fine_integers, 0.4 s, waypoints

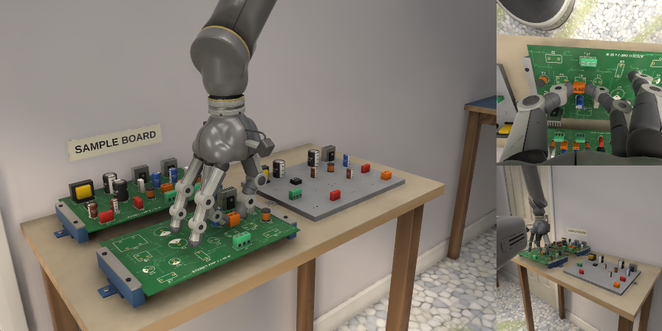R 579 -14 67, -1 -1 -100, 64 77 -1, 17, tips 0 -22 175, 30 95 176, 0 18 178, -30 95 176. Base. Camera 395 658 404, 21 -92 -34, -98 -21 -2
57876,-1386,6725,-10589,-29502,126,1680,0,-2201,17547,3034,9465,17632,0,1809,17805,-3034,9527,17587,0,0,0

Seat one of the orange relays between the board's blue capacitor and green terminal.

58021,-1175,5931,-10616,-29557,16,201,0,-1371,17269,3034,9481,17621,0,395,17303,-3034,9485,17606,-19,0,-1
